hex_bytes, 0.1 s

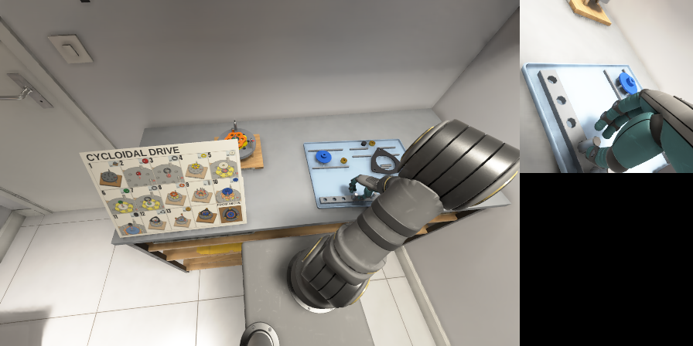R 338 637 336, 0 100 0, -46 0 89, 19, tips 13 23 104, 20 55 105, 5 55 105. Base. Head -6 57. Camera 690, 0 83 55, 100 0 0

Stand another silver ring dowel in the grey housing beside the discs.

7FE801819800800800C2E800800800800800800800800800800800800800800
